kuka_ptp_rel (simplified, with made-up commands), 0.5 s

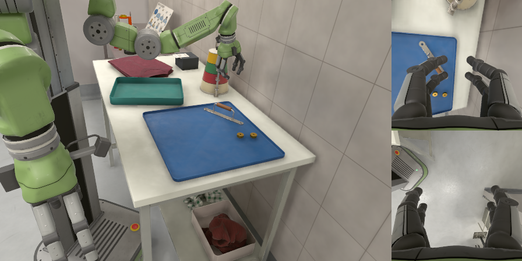R joints 40 -17 90 48 122 153 120, 426 -457 229, 14 1 -99, 74 -66 10, 126, tips 18 -74 147, 18 74 147, -18 74 147, -18 -74 147. L joints 28 -17 77 58 121 131 -34, 467 457 190, 13 28 -95, 68 67 29, 36, tips 18 26 147, 18 -26 147, -18 -26 146, -18 26 147. Torso joints 792. Base. Camera 688 -668 602, -26 80 -53, 94 34 6

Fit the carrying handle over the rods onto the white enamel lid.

L: PTP_REL {A1 -6.55, A2 -2.18, A3 -6.24, A4 5.12, A5 -1.72, A6 3.55, A7 23.45}
